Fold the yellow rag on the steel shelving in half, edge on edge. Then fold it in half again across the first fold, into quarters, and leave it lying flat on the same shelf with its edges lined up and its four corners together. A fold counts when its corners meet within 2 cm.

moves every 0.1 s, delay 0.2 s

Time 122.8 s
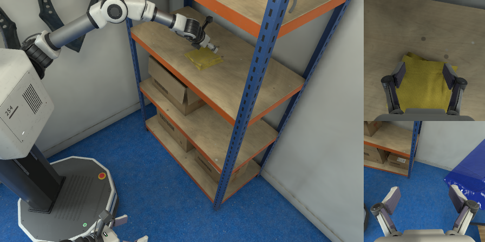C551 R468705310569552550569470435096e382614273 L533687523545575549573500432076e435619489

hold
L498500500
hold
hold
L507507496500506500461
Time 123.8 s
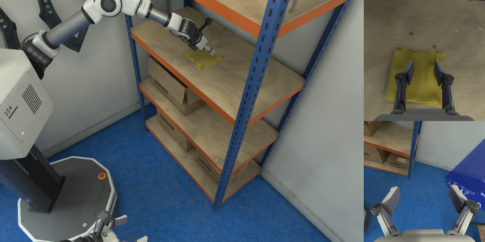C551 R468705310569552549569470434096e382614273 L534687515552575540561500421035e433615488

L498513500
L498510500
L497506502
L496503504500500500490
L495500505
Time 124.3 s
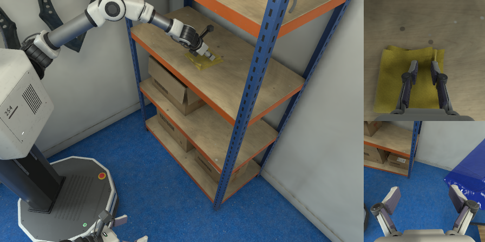C551 R468705310569552549569470435096e382614273 L535695514554575537556500417027e435619488

L495499505500500500490
L495499505500500500491
L496499505500500500493
L496499504
L496499503500500500495
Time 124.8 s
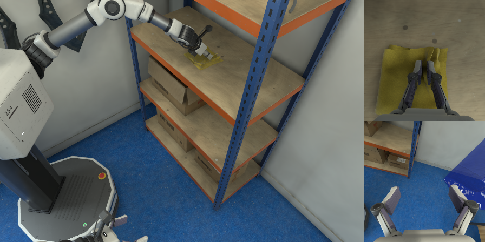C551 R468705310569552550569470435096e382614273 L534695516554575537556500417007e434618490

L496498503
L497496503
L497486503
L497477502
L497480501
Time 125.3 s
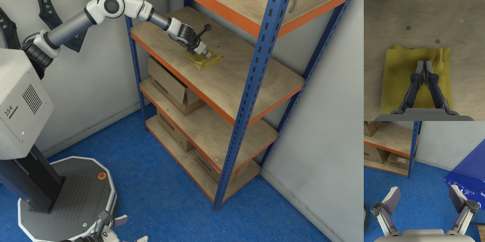C551 R468705310569552550569470435096e382614273 L533695518554575537556500417002e433617492

hold
hold
hold
L499500500
hold
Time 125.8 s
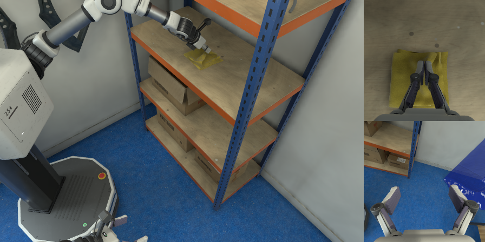C551 R468705310569552550569470434096e382614273 L532689518554575537556500417002e431614492

hold
hold
L498489501499500499500
L497479502
L496474501
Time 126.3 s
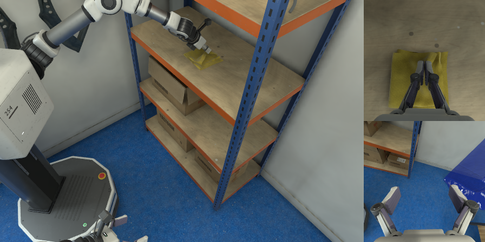C551 R468705310569552550569470435096e382614273 L532689518554575537556500417002e431614492

L497477499
L501485496
L504494493
L505504491
L505509490
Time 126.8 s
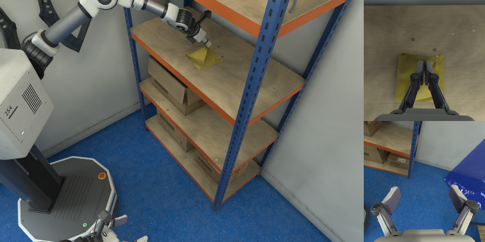C551 R468705310569552549569470435096e382614273 L532679518555575536556499417002e428610492

L505513490
L504515490
L503515492
L502514494
L501509497
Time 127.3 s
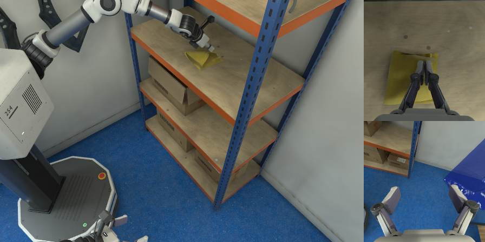C551 R468705310569552549569470435096e382614273 L535684513555575536556500417002e432613488

L499503499
hold
hold
hold
L499506499
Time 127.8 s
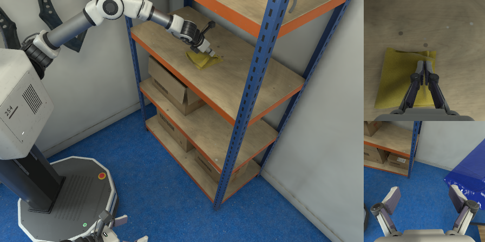C551 R468705310569552549569470435096e382614273 L536688511555575536556499417002e434616487

L499513498500500501500
L499516498
L498514499
L497511500500500499500
L497508501499500499510
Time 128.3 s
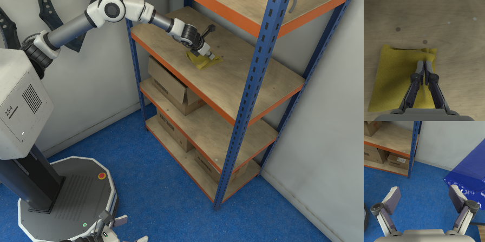C551 R468705310569552549569470434096e382614273 L537693511554576536556500417002e435618486

L499504499499500499508
L500501497499500500516
L502500495
L502500495500500500520
L502500495
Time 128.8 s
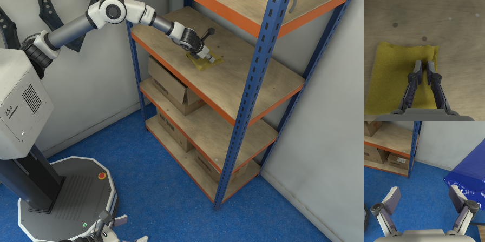C551 R468705310569552549569470435096e382614273 L537696510555576536556499417015e436619486

L502500496500500500508
L502500496
L502500497500500500504
L501496497
L500490498501500500506
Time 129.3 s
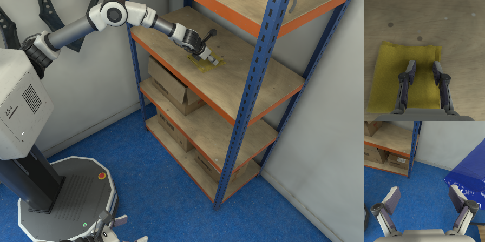C551 R468705310569552549569470435096e382614273 L539696507555576536556499417039e437621484

L500482498
L499477499501499500532
L494475505501497500500
L488475511501494499529
L484480514500494499500
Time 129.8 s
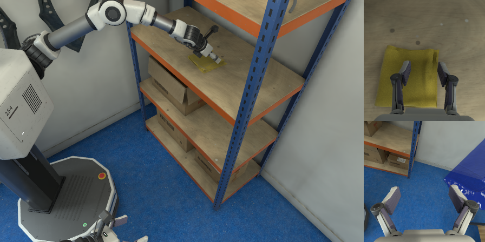C551 R468705310569552550569470435096e382614273 L539689506554575537557500418068e436619482

L484487513500495499500
L489495509
hold
L499500501500499500500
L499499500
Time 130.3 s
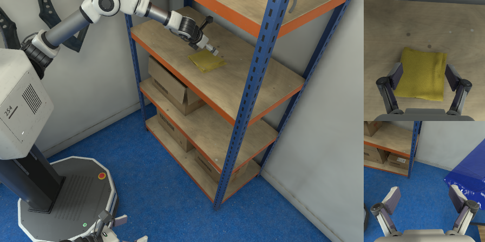C551 R468705310569552550569470435096e382614273 L533682512552574542562500422086e432612485

hold
hold
L517505503500500500466
L534512506501500500460
L538520506501500500460
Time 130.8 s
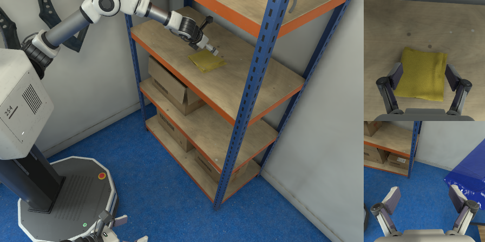C551 R468705310569552550569470435096e382614273 L534682512552574542563500422086e432612485

L528520504
L512516503500501499500
L501512502
L496510502
L496510503
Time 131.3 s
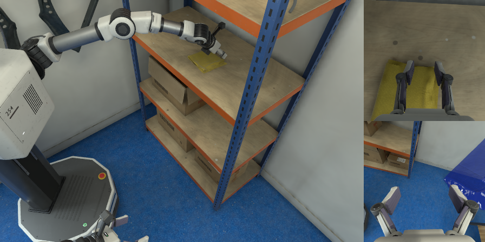C551 R468705310569552549569470435096e382614273 L548690514552575542563500422043e442633482

L496508504
L496507504
L496505503
L496504502
L497499501
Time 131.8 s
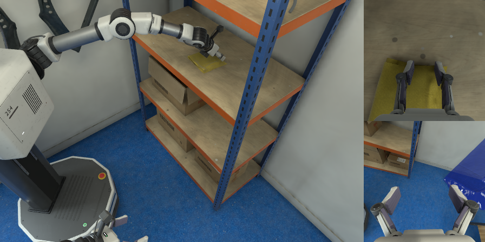C551 R468705310569552549569470435096e382614273 L547695515552574542563500422043e442634483

L497494501500500500490
L496489502
L494485504500500500490
L489489509497500498482
L484495514494500495481
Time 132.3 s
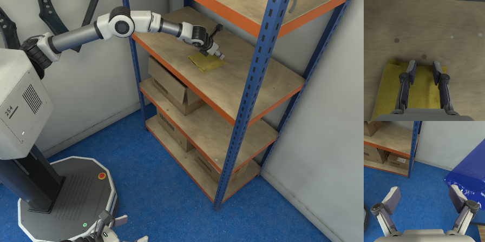C551 R468705310569552550569470435096e382614273 L546693516552574542563500422033e441633484

L486505512494500495500
L492510506496500497500
L498511501
L499509499500500500512
L501505497501500501500
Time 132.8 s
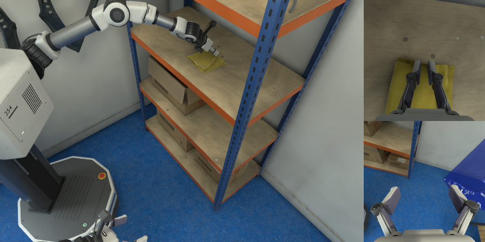C551 R468705310569552549569470435096e382614273 L541694520556574537562491422014e437625490

L501501495502500502522
L503501495503500502500
L504501495503500502512
L504502495
L503502495501500501510
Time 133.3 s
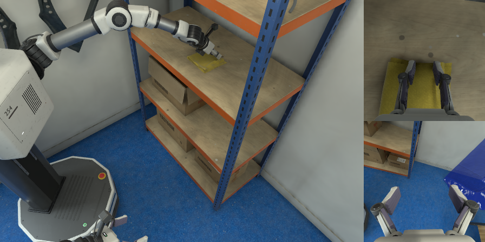C551 R468705310569552550569470435096e382614273 L543695518555574539562495422041e439628488

L503501495501500501500
L503501496501500501510
L503501496
L503501497501500500509
L502502497
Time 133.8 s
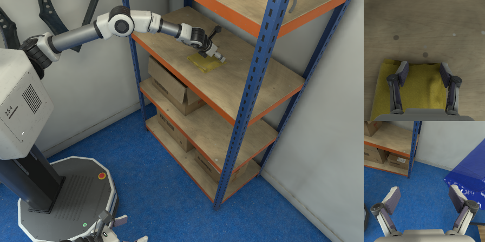C551 R468705310569552549569470434096e382614273 L546696516553574541563498422066e441633484

L502500497
L502496497500500500500
L501491498501500501500
L499484500
L496476500501500500510
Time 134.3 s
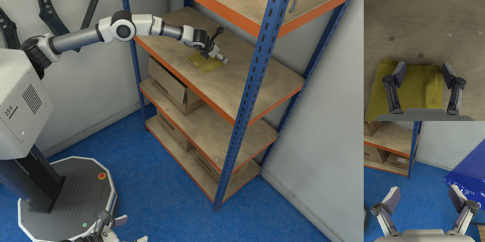C551 R468705310569552549569470435096e382614273 L548696514552574542563499422075e443636482

L488471495501500499500
L480471488501500498508
L477477485501500498500
L479485486501500498500
L486493491
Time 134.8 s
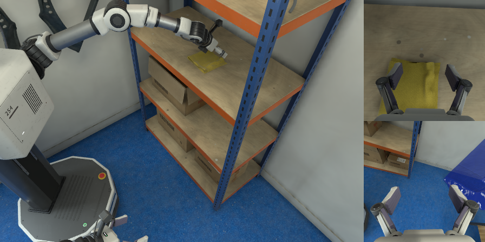C551 R468705310569552550569470435096e382614273 L543684511554573543562500422086e439625482

hold
hold
hold
hold
L509511507500499500460
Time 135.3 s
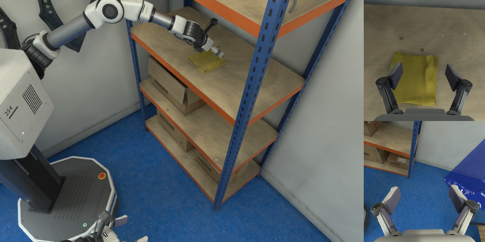C551 R468705310569552550569470435096e382614273 L539682508554572544562500422086e435616481

L520522512500499500460
L521530512500500500460
L514527508500500500465
L505519504
L499512502
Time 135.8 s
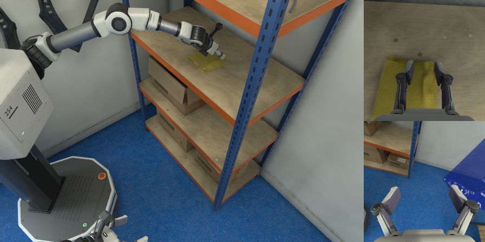C551 R468705310569552549569470434096e382614273 L546691512553572544563501422039e440628481

L498506500
L498504501
L497501502
L495500504499500500490
L494500505
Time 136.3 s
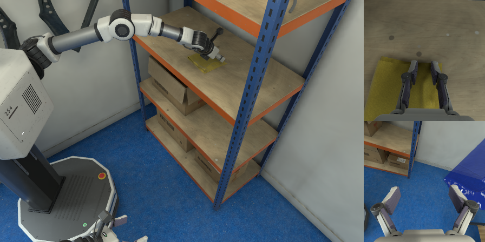C551 R468705310569552550569470434096e382614273 L547695512553572544563501423028e442634481

L494500505500500500490
L495500505500500500491
L495499505500500500493
L495499504500500500495
L495499503
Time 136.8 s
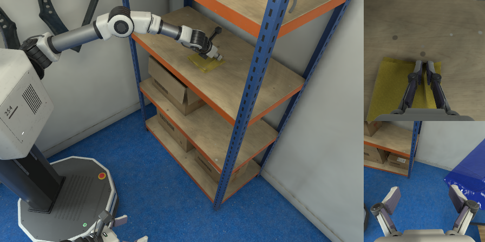C551 R468705310569552550569470435096e382614273 L546695514554572544563500422006e441632482

hold
L497498502
L497493502500500500490
L497488502
L498490501
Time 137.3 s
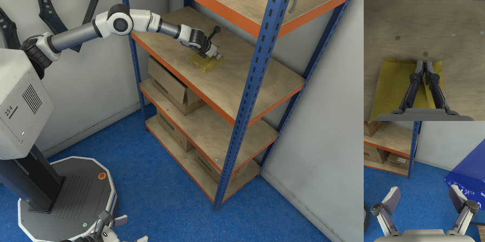C551 R468705310569552550569470435096e382614273 L545695516553572544563500422003e441630483

hold
L498499500
hold
hold
L496492503500500499500
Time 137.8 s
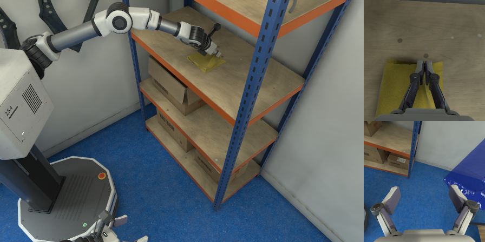C551 R468705310569552550569470435096e382614273 L544692516553572544563500422003e440629484

L494485505
L491478507
L490478508
L493485506
L496494503
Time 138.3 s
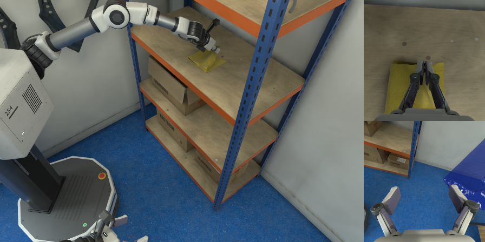C551 R468705310569552550569470435096e382614273 L542686518554572544563500422003e438624485

hold
hold
hold
L501496498
L504495495500499500500
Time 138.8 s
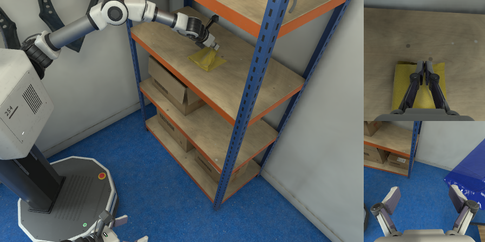C551 R468705310569552549569470435096e382614273 L542684519554572544563500422003e436621487

L507503493
L508514494
L508522496500499499500
L507522497500498499500
L505518498
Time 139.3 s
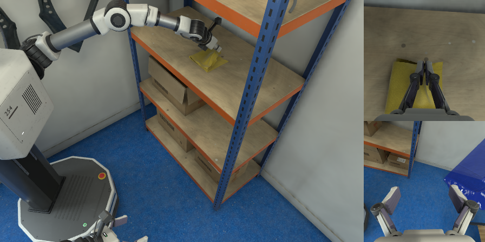C551 R468705310569552549569470434096e382614273 L545686516553572544564500423003e439626484

L503513498500499500500
L500507499
hold
hold
hold
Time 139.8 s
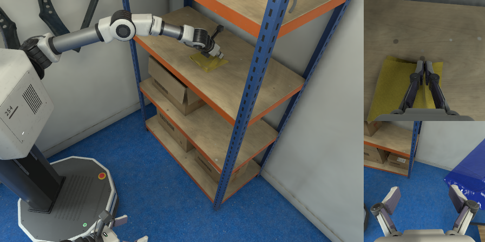C551 R468705310569552549569470435096e382614273 L548694515553572545565500424003e442635482

hold
L496492502
L494485504
L493480506
L492482507
L493491506
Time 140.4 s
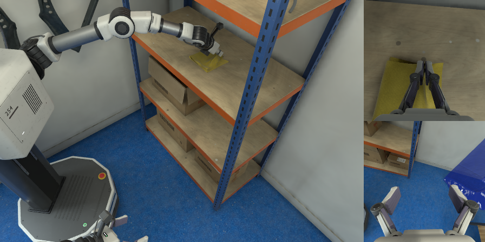C551 R468705310569552550569470435096e382614273 L547690516553572545565500424003e442633482

L493502505
L494509506
L494512506
L495514505
L497513502
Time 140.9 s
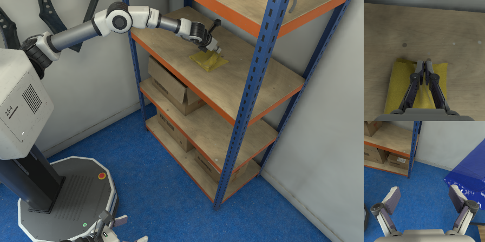C551 R468705310569552550569470435096e382614273 L544689519553572545565500424003e440629485

L498508501
hold
hold
hold
hold
hold
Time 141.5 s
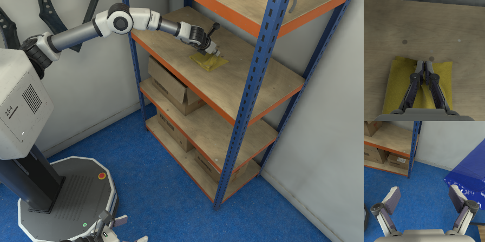C551 R468705310569552550569470435096e382614273 L544694520553572545565500424003e440630486

hold
L498500500
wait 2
L500490500
L502479499
L502473499
L502477499
L503489498
L505502496
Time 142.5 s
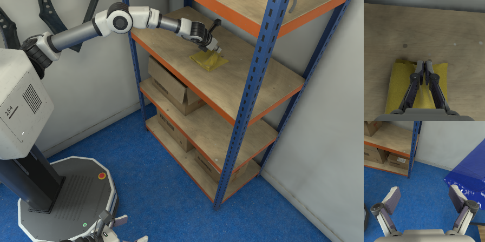C551 R468705310569552549569470435096e382614273 L545688519553572545565500424003e440629485

L504512495
L501515497
L493512500
L485508503
L480504504
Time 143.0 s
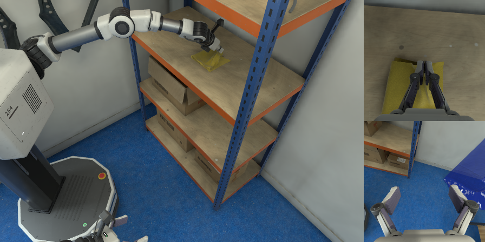C551 R468705310569552549569470435096e382614273 L548689518552572546566500424003e442633483

L480503504
L485506503
L491509502
L495508501
hold
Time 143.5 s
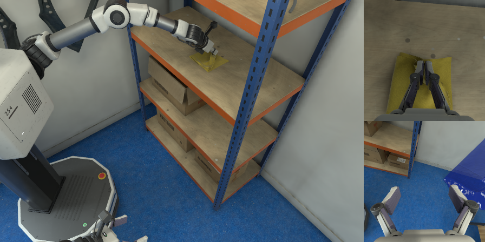C551 R468705310569552550569470435096e382614273 L541692519553572545565500424003e438625486

hold
hold
hold
L503500500
L507500499501499500500
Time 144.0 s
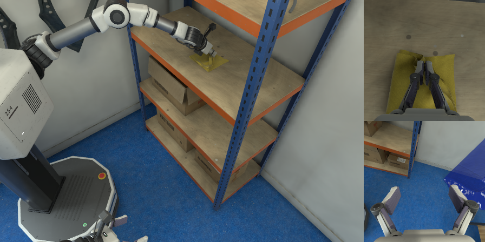C551 R468705310569552550569470435096e382614273 L540694519553572545565500424003e438625487

L512501498
L515500497
L516500496500499500500
L514500495
L508500496
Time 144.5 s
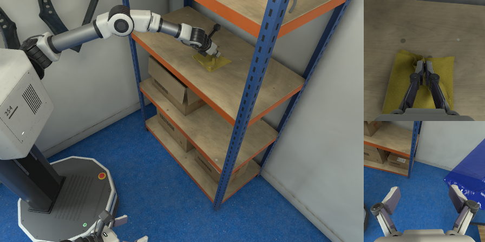C551 R468705310569552549569470435096e382614273 L545694518552572546566501425003e441632484

L502499499500500499500
hold
hold
hold
hold
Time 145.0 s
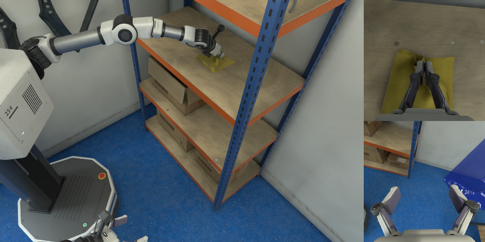C551 R468705310569552550569470435096e382614273 L549694517552572547567500426003e444640482

L490500501
L482500502
L472499504
L466499505
L462500505
L460500505
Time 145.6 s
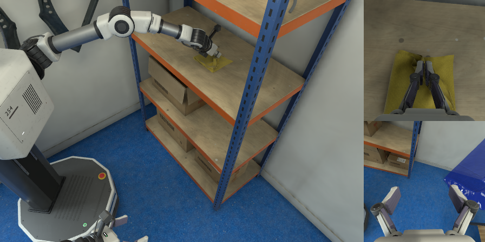C551 R468705310569552550569470435096e382614273 L544694518552571547567500426003e440630484

L462500505
L467500505
L479500503
hold
hold
